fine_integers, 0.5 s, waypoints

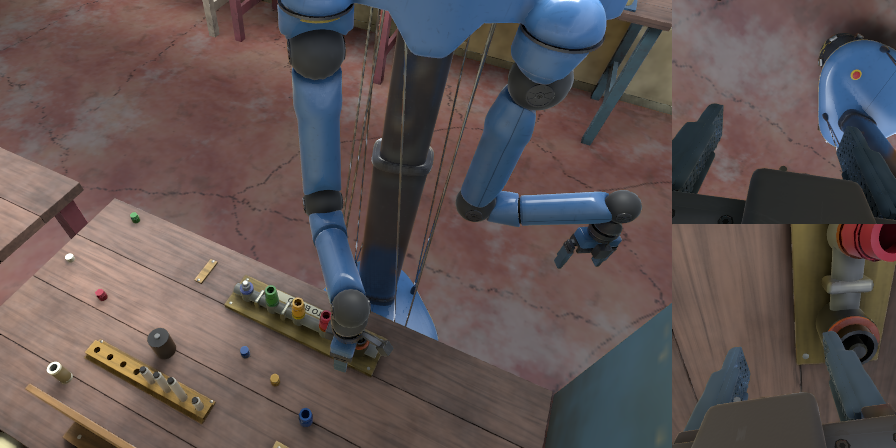R 464 -65 111, 0 0 -100, -99 14 0, 61. L 105 500 142, 0 0 -100, 26 -97 0, 94. Base. Camera 884 -41 1135, -61 -9 -79, -18 98 3
46394,-6505,11058,20598,-23682,-23,6140,10530,50001,14201,-31121,-4132,-51,9400,0,0,0

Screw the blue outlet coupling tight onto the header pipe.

51186,-8857,9980,26425,-16971,17,6140,10537,49993,14201,-31119,-4131,-46,9400,-1,-2,2
